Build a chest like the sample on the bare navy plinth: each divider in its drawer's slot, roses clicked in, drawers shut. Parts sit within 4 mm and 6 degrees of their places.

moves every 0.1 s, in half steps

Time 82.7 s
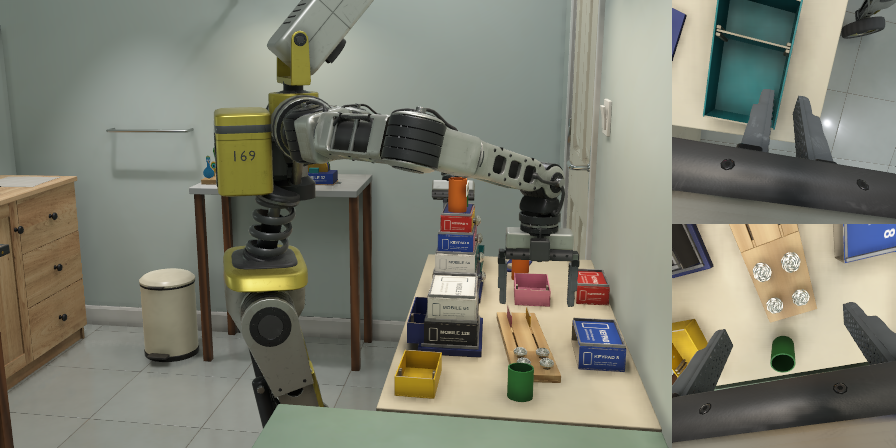C513 R588615582500600500599500483104e531538544 L574625767493594466402500521020e509553779

hold
hold
L497516486e498498501
Re501494502 L494534471
L492548468
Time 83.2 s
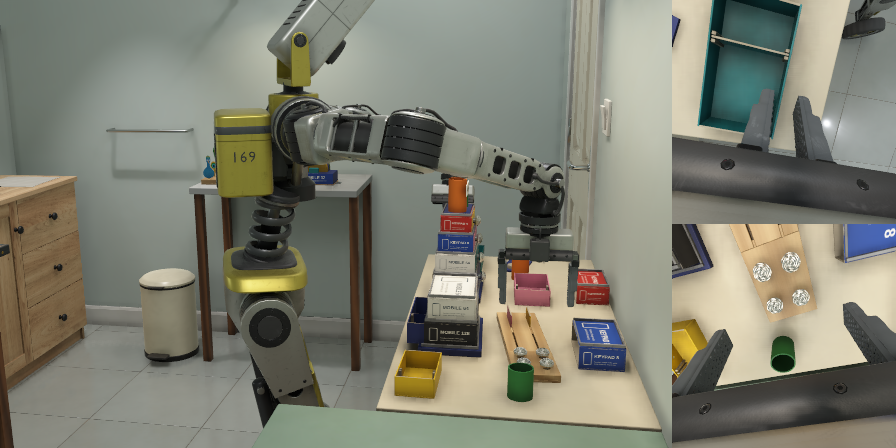C513 R588615582500600500599500483104e531538544 L573628764492594467402500521020e509553779

L493556470
L496552480
L498540492
L500522500
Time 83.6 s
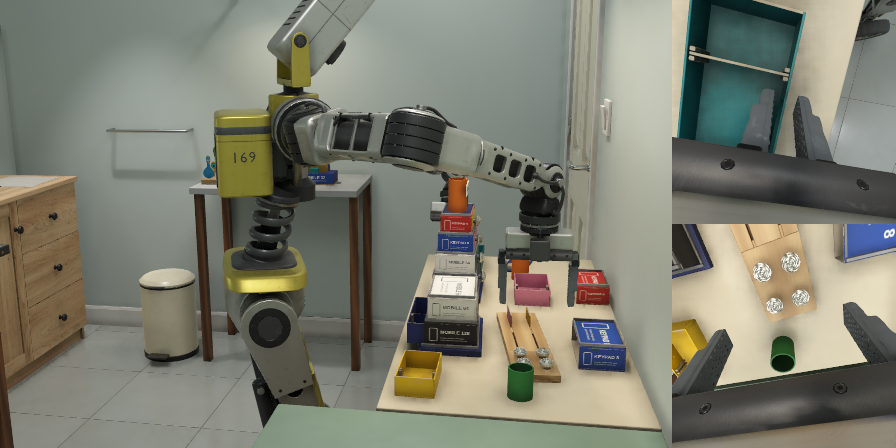C513 R588615582500600500599500483104e531537544 L572639760492594467402499521020e510558777

L500508500
hold
hold
L500500500500500500480
hold
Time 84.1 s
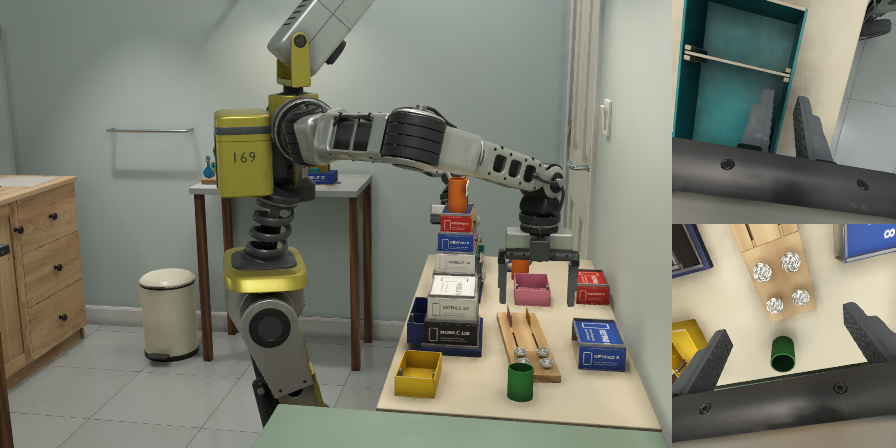C513 R588615582500600500599500483104e531537544 L572640760492594466402500521020e511559777

hold
hold
L500488500
L500466500
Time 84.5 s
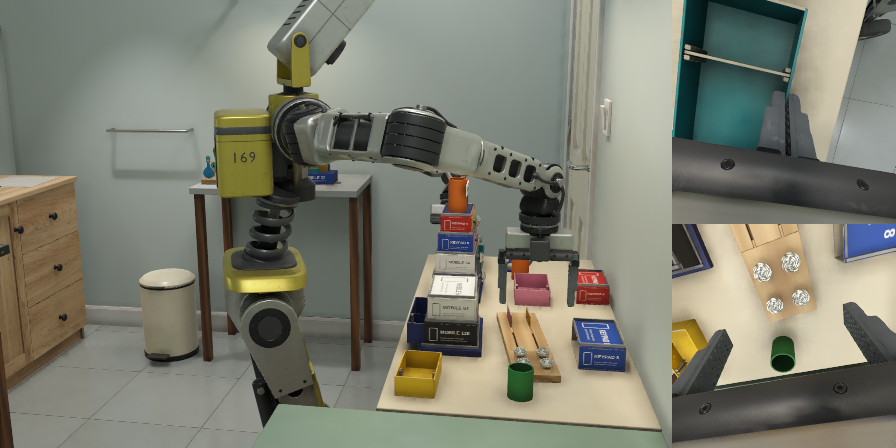C513 R588615582500600500599500483104e531537544 L572639760492594466402499521001e510559777

L499440498
L497420495e482458518
L494406492e481450519
L492398489500500500500
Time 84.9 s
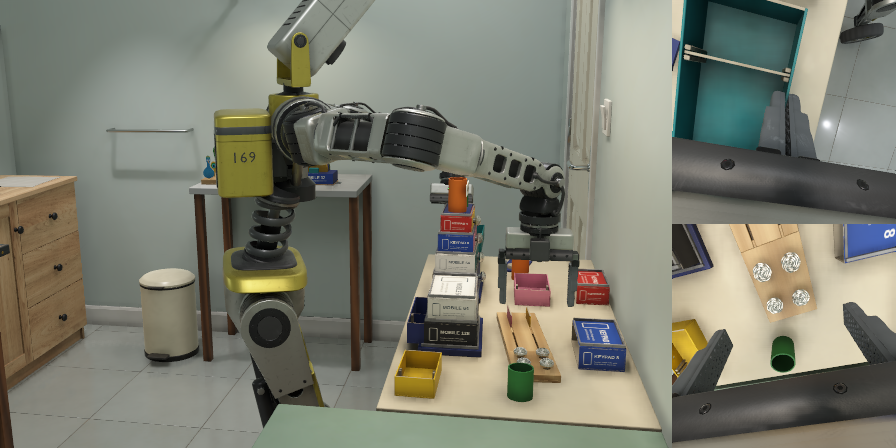C513 R588615582500600500599500483104e531537544 L572623759493594467402500521001e507550781

L489396483
L488398477
L485400472
L483402468
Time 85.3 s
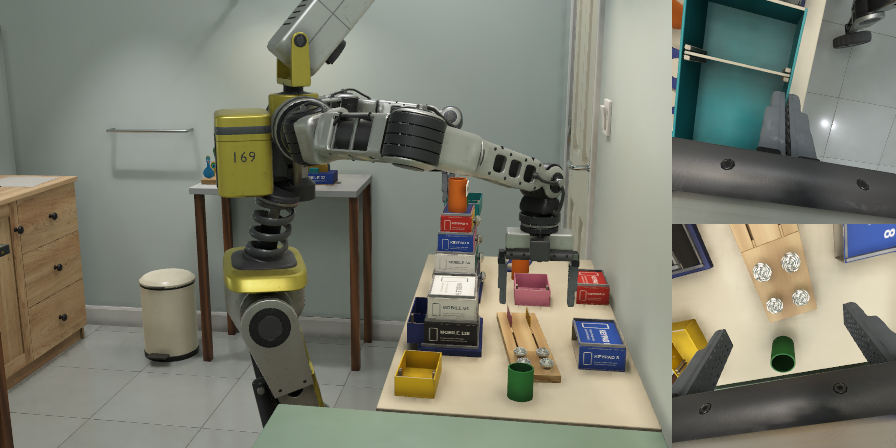C513 R588615582500600500599500483104e531537544 L569600754493594467402500521001e502543784

L480404463
L478406457e490468503
L475410452500498500500e494468501
L472414447e497472499
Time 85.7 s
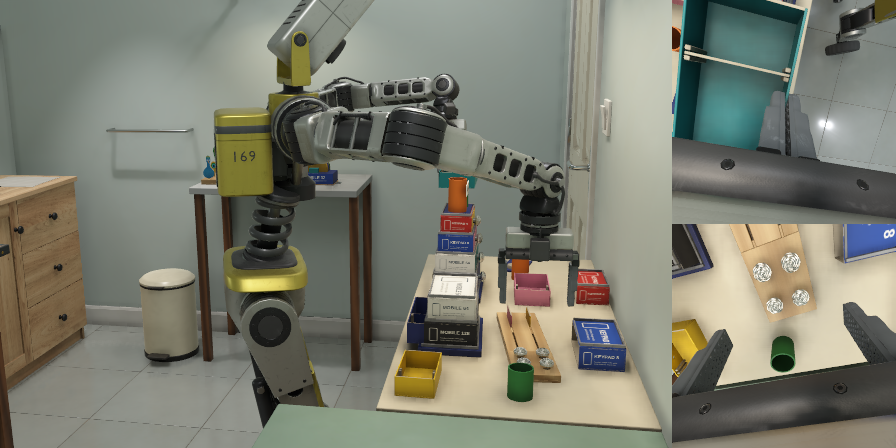C513 R588614583500600500599500483104e531537544 L565582747493594467402500521001e499536784

L469420442e501474497
L467424434e500470496
L465432428
L462440423
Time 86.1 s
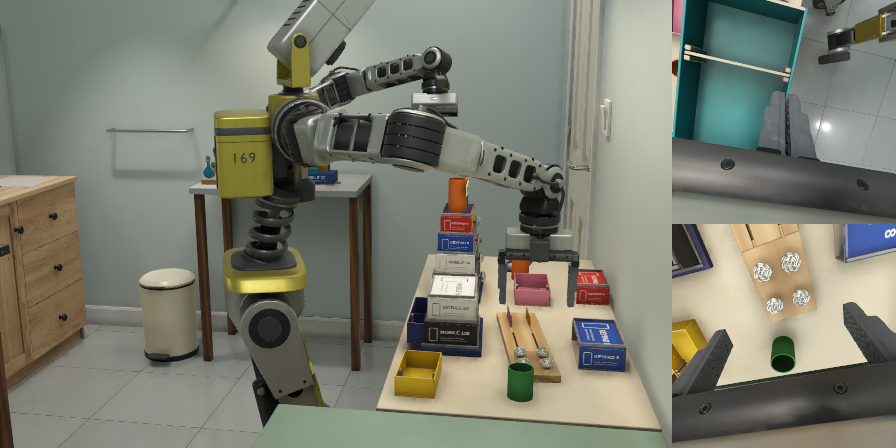C513 R588615582500600500599500483104e531537544 L557563731493594467402500520001e500530783

L461448417498500501500
L461458412
L459470409
L458482407e527470479
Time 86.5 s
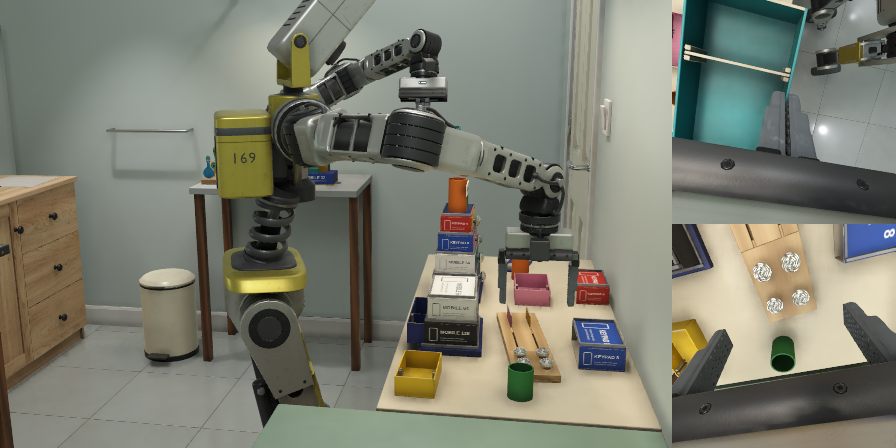C513 R588614582500600500599500483104e531537544 L549554715493594467402500520001e505525780

L459492404
L459504404498498501500
L461516405
L464526406e546478458
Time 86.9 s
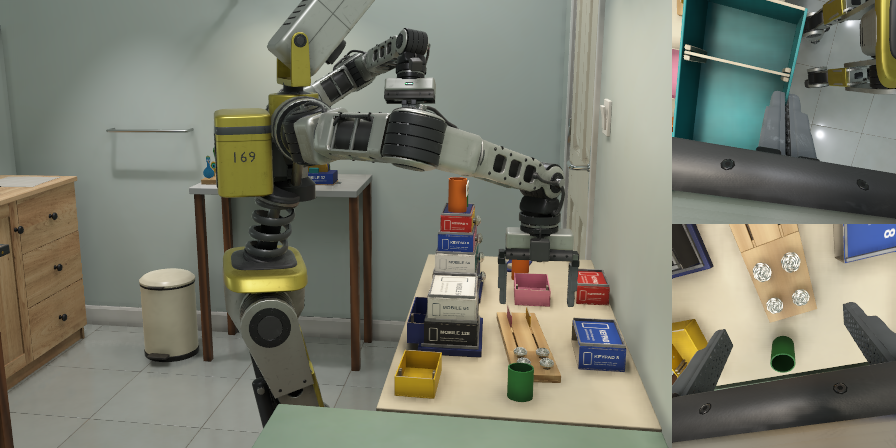C513 R588615582500600500599500483104e531537544 L539554691493594467402500519001e513519773

L465536408e547478453
L467544411
L471552414
L473560419
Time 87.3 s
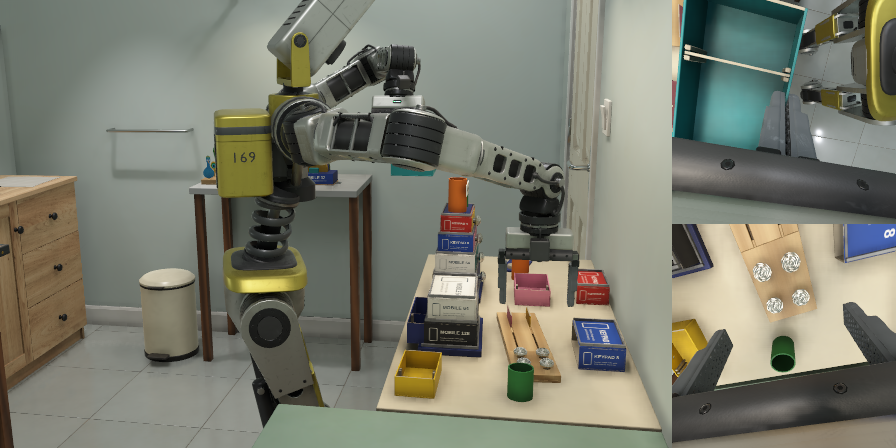C513 R588615582500600500599500483104e531537544 L531564672493594467402500519001e524516761

L475568423
L479572425499498498500e549500425
L482578431e545506422
L484582436e542516421
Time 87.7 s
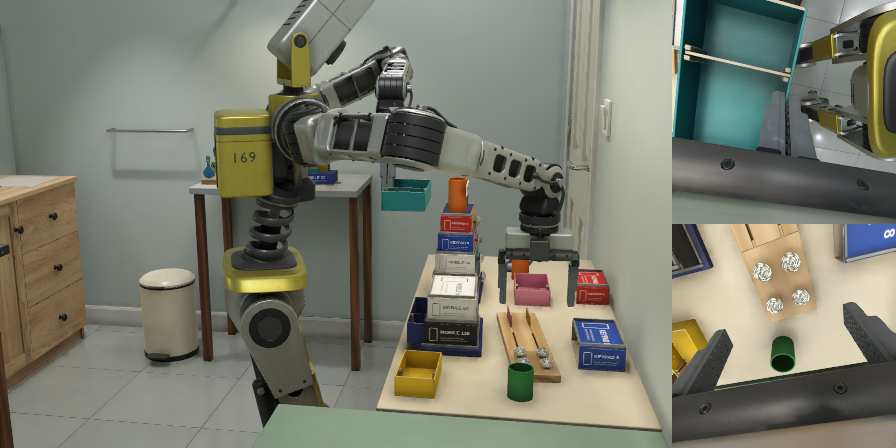C513 R588615582500600500599500483104e531537544 L526579656494594467402500518001e535516745

L488584439e541526422
L490588442e536534422
L492590446e530542423
L494592449500498500500e525550426
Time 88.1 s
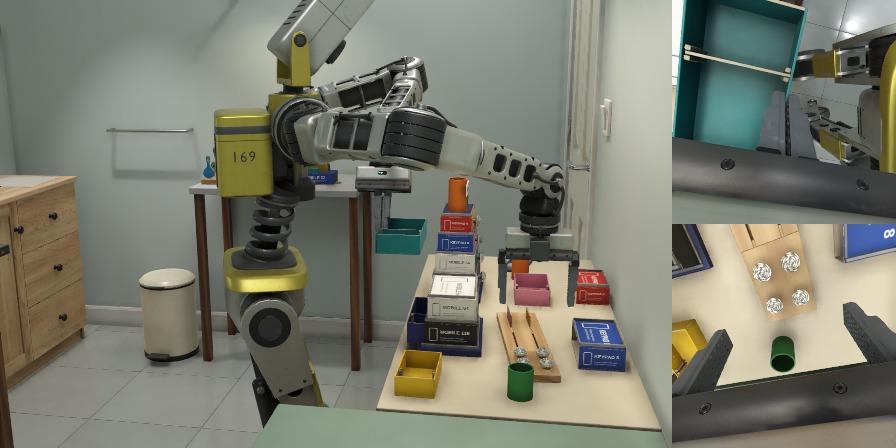C513 R588615582500600500599500483104e531537544 L523596644494594467402500518001e543523727

L497592452e519554433
L496592454e513558434
L497580463e508556451
L499562471e505544466
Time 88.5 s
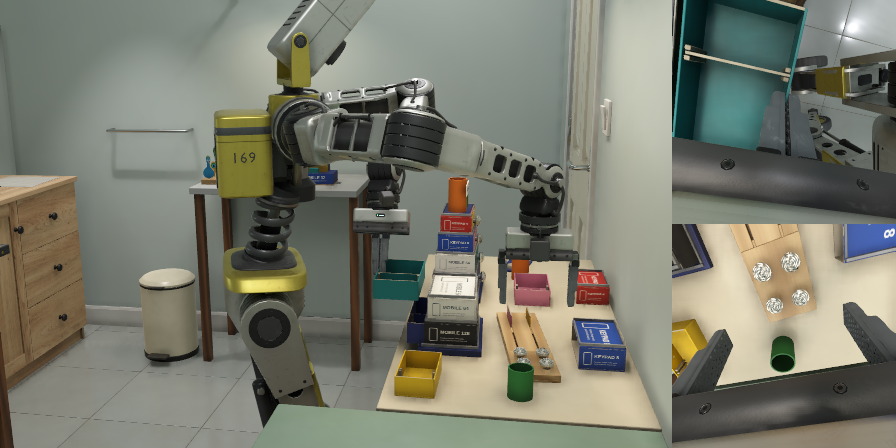C513 R588615582500600500599500483104e531537544 L521618633494594467401499517001e546535713

L500538482e501526477
L501516493e501510493
Le501500502
hold
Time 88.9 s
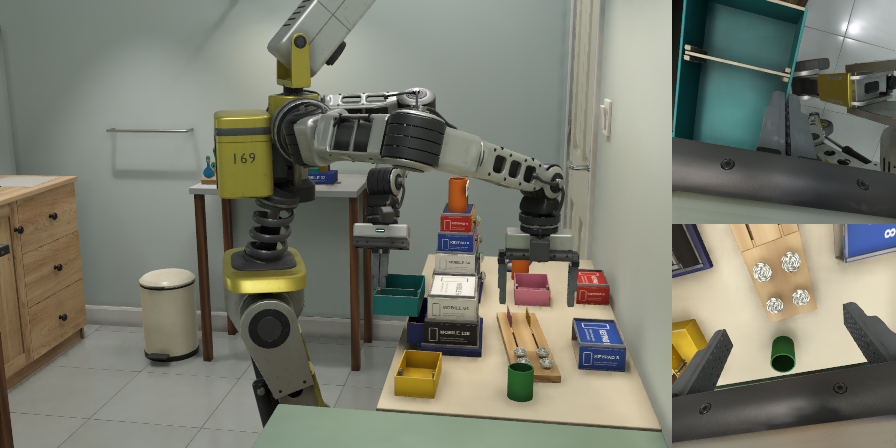C513 R588615582500600500599500483104e531537544 L521623631494594467401500517001e546539710

hold
L506504499499500498500
L512504498
L513504500
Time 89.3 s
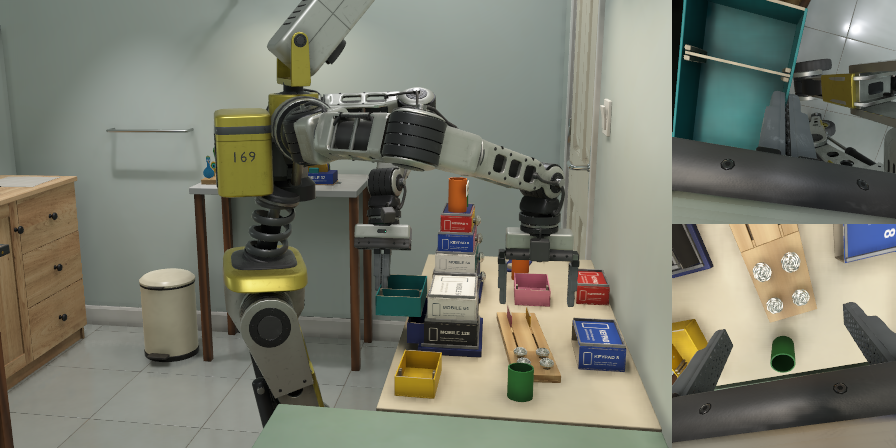C513 R588615582500600500599500483104e531537544 L522623631495594467401501517001e546539710

L513502500
L512502498
L512500498
L512498498
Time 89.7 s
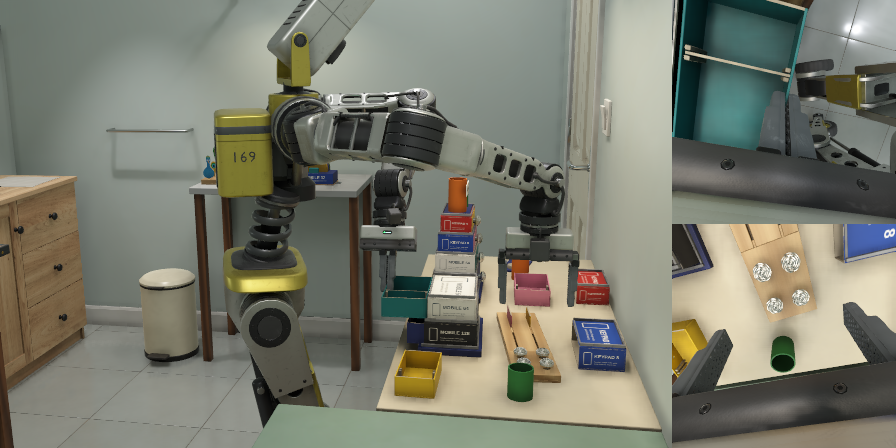C513 R588615582500600500599500483104e531537544 L525624630495594467401500517001e546540711

L514498497
L511500499
hold
hold
hold
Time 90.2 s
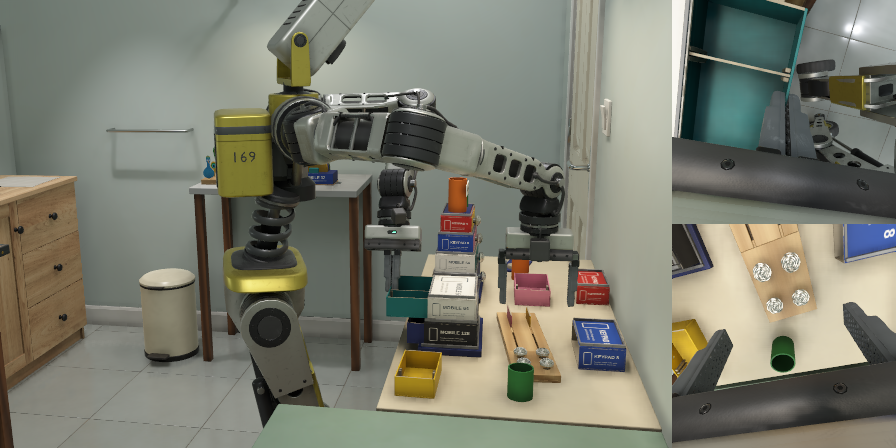C513 R588615582500600500599500483104e531537544 L527624630495594466401500517001e546540711

L517500498
L537500494
L548500493
L547500496
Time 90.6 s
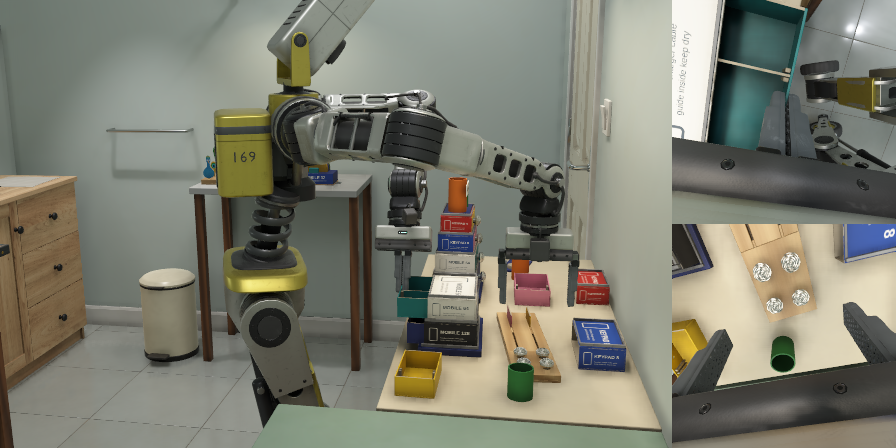C513 R588615582500600500599500483104e531537544 L534624629495594467401500517001e546541712

L541500497
L533500494
L519500497
L506500499
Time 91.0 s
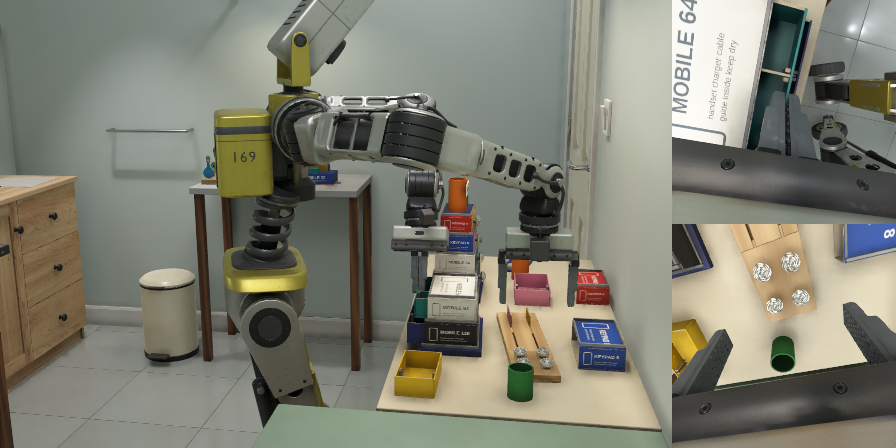C513 R588615582500600500599500483104e531537544 L541624628494594467402500517001e546542712

hold
hold
R500500500500500500460 L500500500500500500510
R500500500500500500460
R500500500500500500460
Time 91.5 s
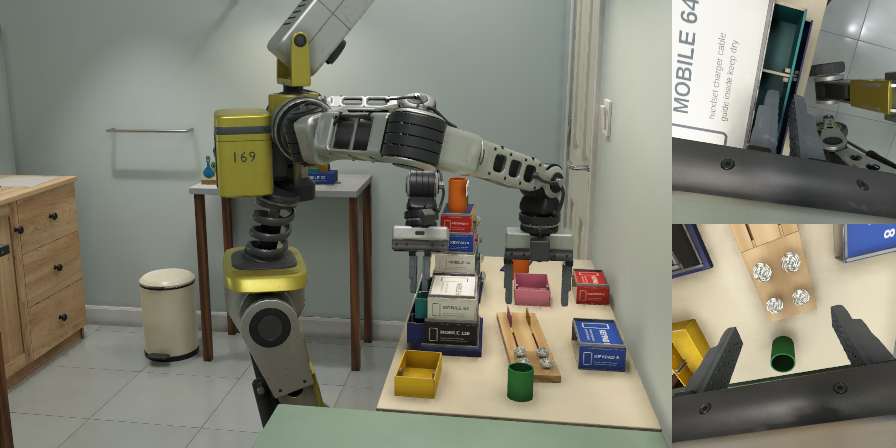C513 R588615582500600500599500483068e531537544 L541624628494594466401500517011e546542712

R500500500500500500460
R500500500500500500461
hold
R500502504 L500496500
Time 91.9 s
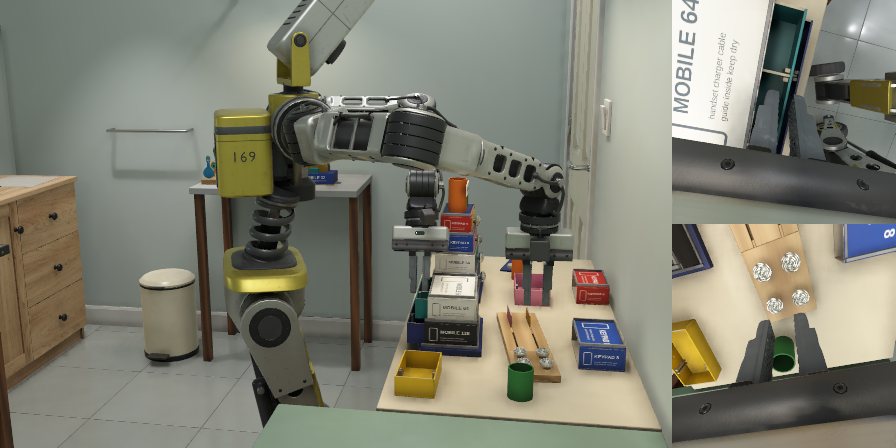C513 R588615582500600500599500483020e531537544 L541624628494594466401500517011e546542712

R501506527496498500500 L500480500e500482504
R500512552494498501500 L498464501e499468503
R499518580489496501500 L497460511500498500500e499470516
R498522596488496502500 L494462523e498470526
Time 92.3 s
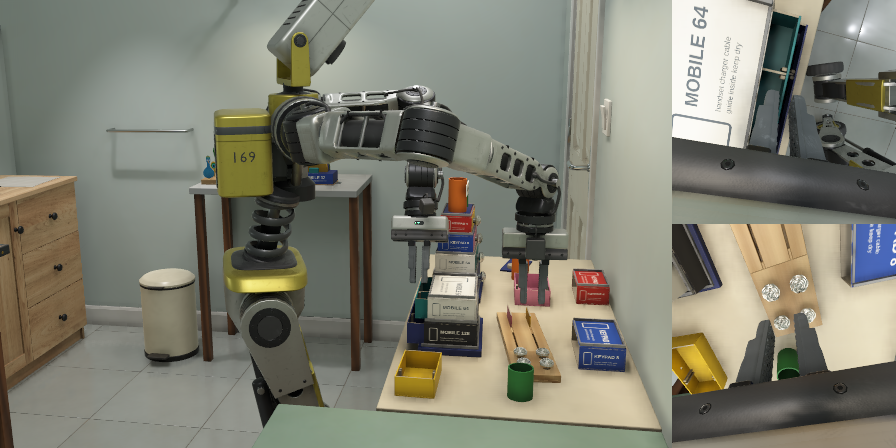C513 R588617590499600497599500484020e539536550 L540619629495594466401501517011e546538714

R500520604488494502500 L495466550504494498500e495462543
R500520604485494501500 L492472574506488499500e491460557
R499516606485496501500 L493474590509486500500
R499516606487496500500 L496478599512484501500
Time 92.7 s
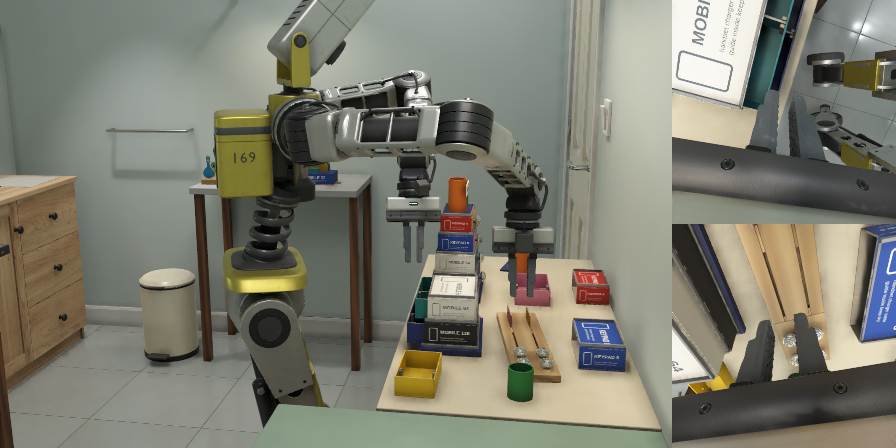C513 R588621616498599484599500488020e555536569 L539611644498595470400501509011e544529726

R501516601488494502500 L499480602512482501500
R501520592489494501500e537510605 L501480601512482501500
R499526566491496500500e524514580 L504480602512482501500e464466573
R500526538 L506480601514482502500e460466571
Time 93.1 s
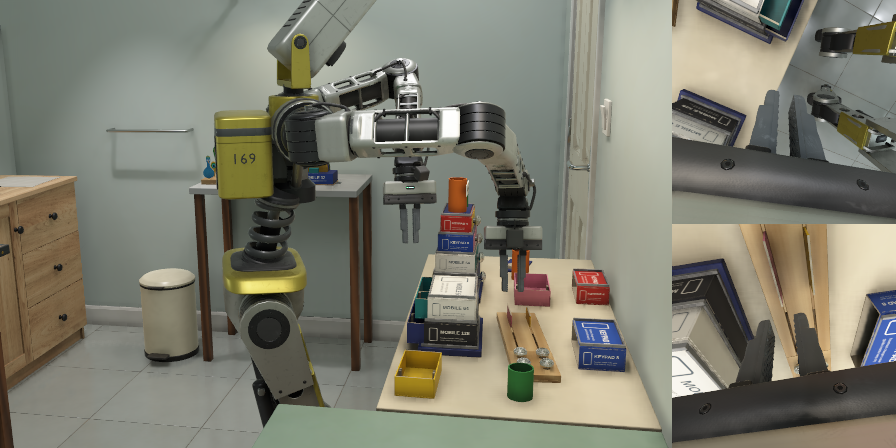C513 R588626635498597475600500492020e563540590 L539606666502598478400501495011e538522743

R499518516498500501500 L509478599514482502500e455472569
L509480599513482502500e449480570
L510478601513482502500e444482570
R500500500 L508478602513482502500e440486566
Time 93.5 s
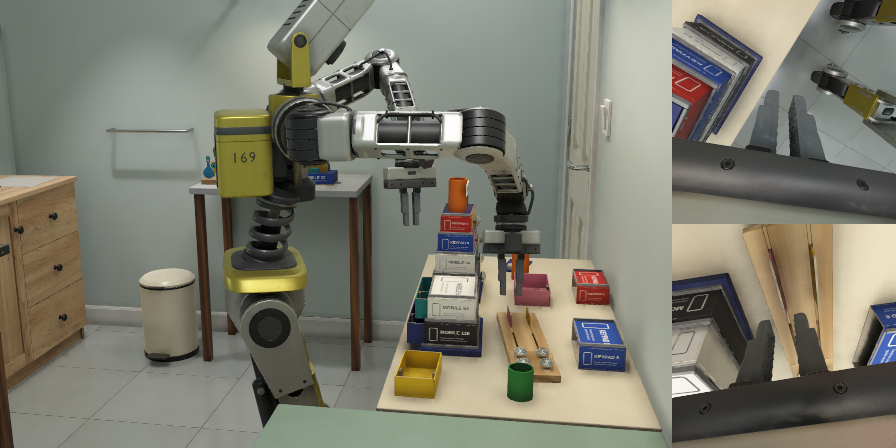C513 R588628637497597474600501492020e564542593 L541602685503599486401500483011e526517759

L510478601513482502500e436488563
L510478601511484503500e435496557
L510480596511484503500e437500551
L507482591511486503500e441504542
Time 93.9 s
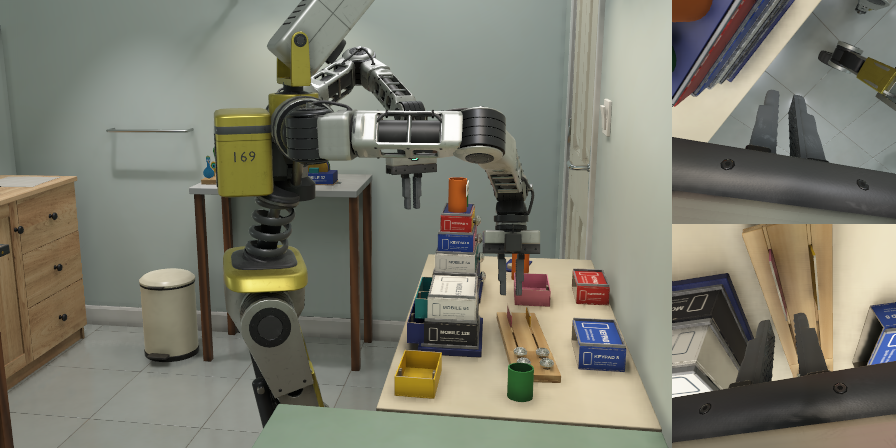C513 R588628637497597474600500492020e564541593 L543597710502600496405500469011e512516773

L505486574508490503500
L503490553505492502500
L502494526e484512513
L502498508
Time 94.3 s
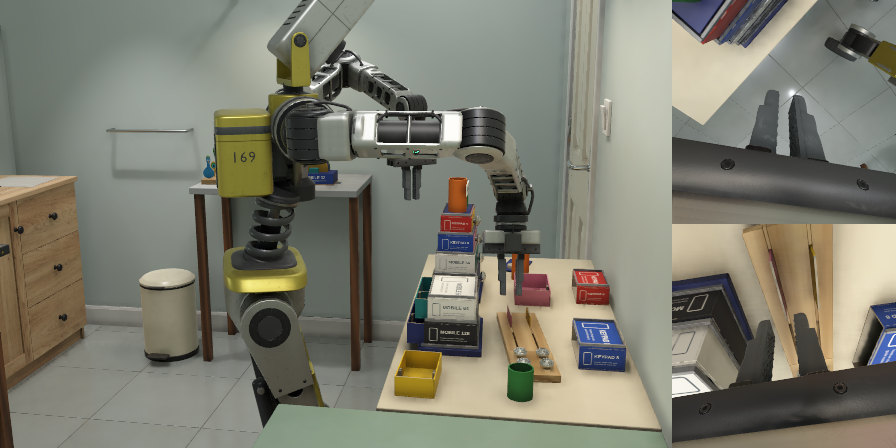C513 R588628637497597474600500492020e564542593 L544594722500600499407500464011e504518778

hold
hold
R501514506
R501530511
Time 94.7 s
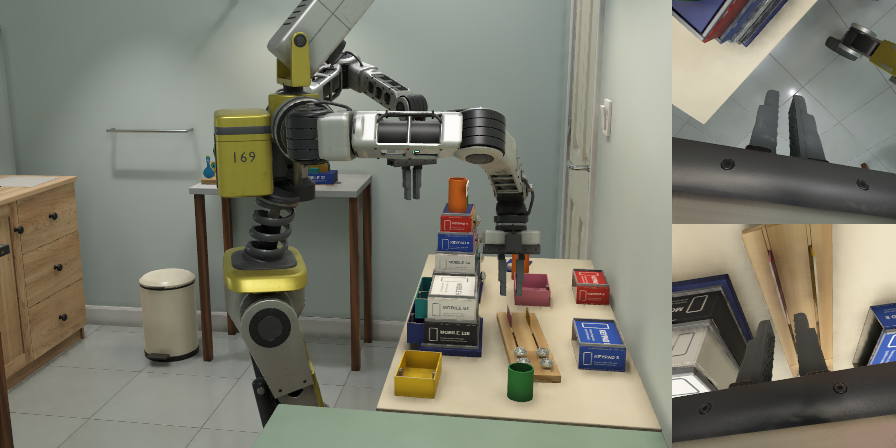C513 R588629638498597474600500492020e564542593 L544594722500600500407500464011e504518778

R501542511
R502544508
R500538504
R499530503
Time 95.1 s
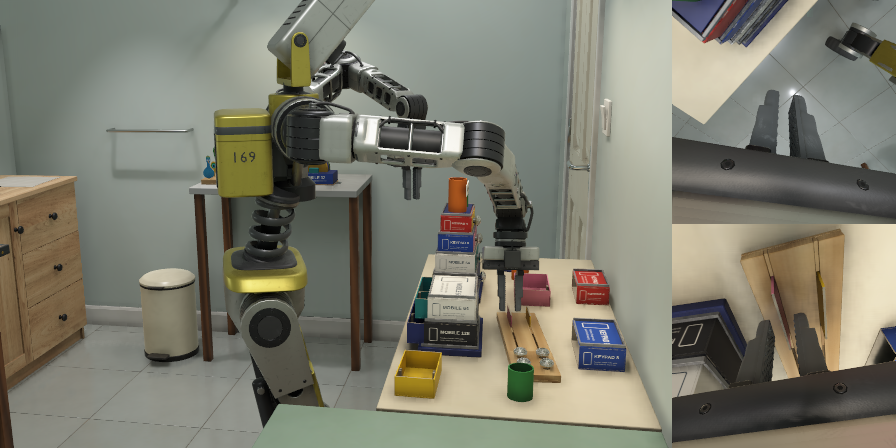C513 R588638639497597474600501492020e564548597 L544594722500600500407500464011e504518778

R501516502
R500506500
hold
hold
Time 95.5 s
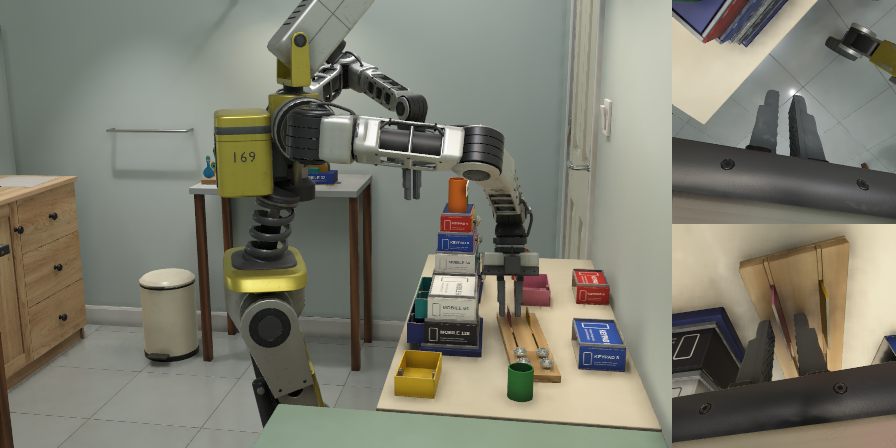C513 R588641640497597474600500492020e564550598 L544594722500600500407500464011e504518778

R500500500500500500480
hold
hold
hold
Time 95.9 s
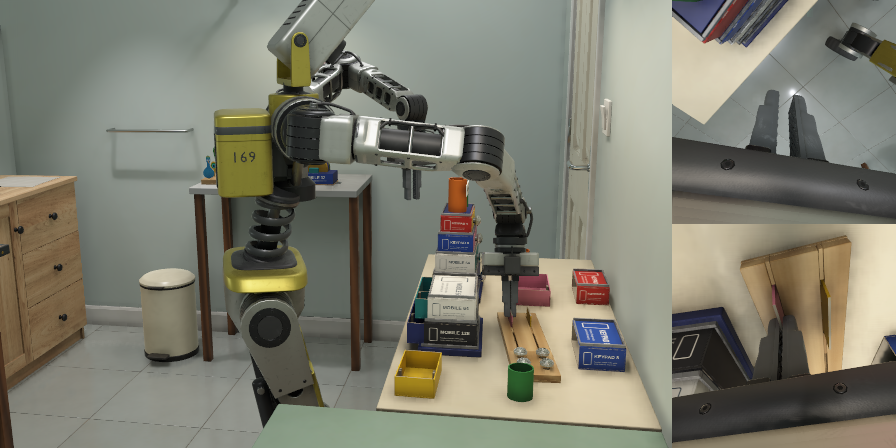C513 R588641640498597474600500492001e564550598 L544594722500600500407500464011e504518778

R500496500
R500480500
R498464501500498500500e502470495
R497460506502488499500e503470496
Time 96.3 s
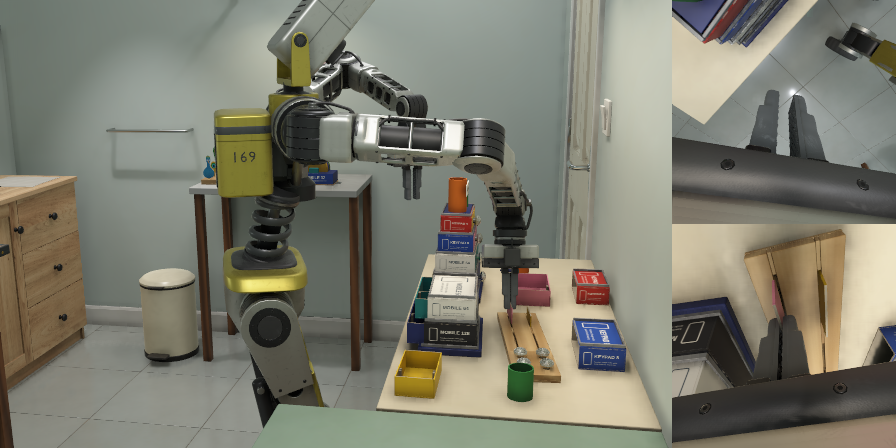C513 R588635640498597474600500494001e564547597 L544594722500600500407500464011e504518778

R497464515502478499500
R498470530502470499500
R498474544503464501500
R504480550503462501500
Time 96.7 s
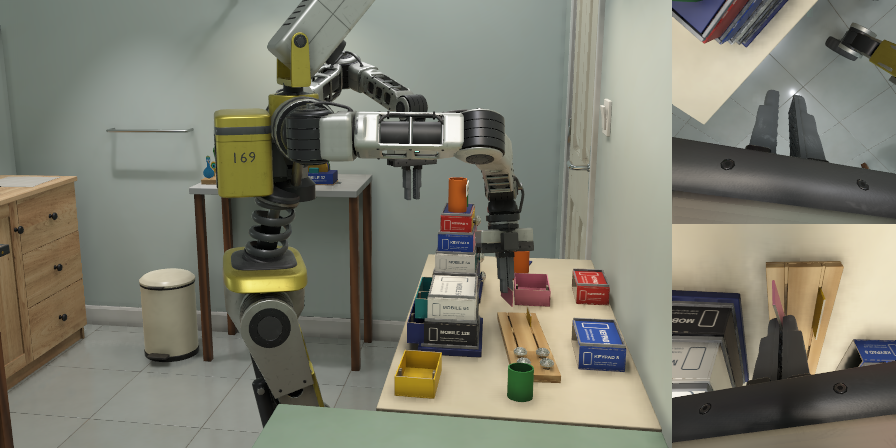C513 R588630646503597476599500514001e564543599 L544594722500600500407500464011e504518778

R510486549503462501500
R513488547503462501500
R517490545503462501500
R522492543503462501500e501496531
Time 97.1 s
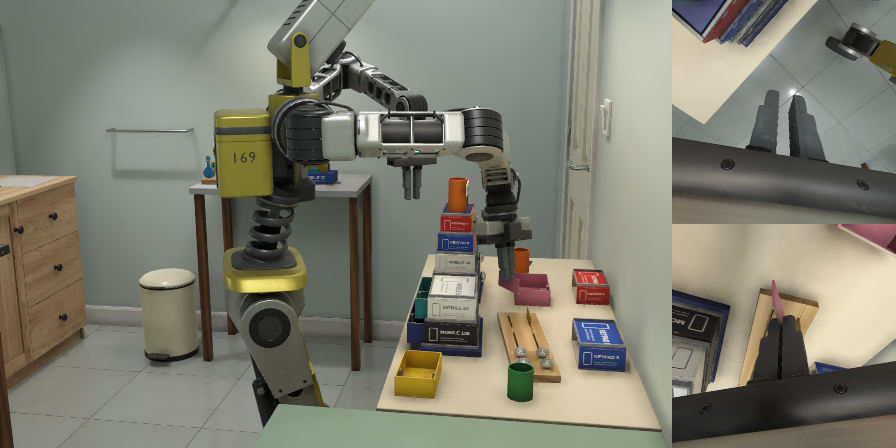C513 R591627657510598481589500545001e565542605 L544594722500600500407500464011e504518778

R524492542503462501500
R526492541503462501500
R525494539503462501500
R527492538503462501500
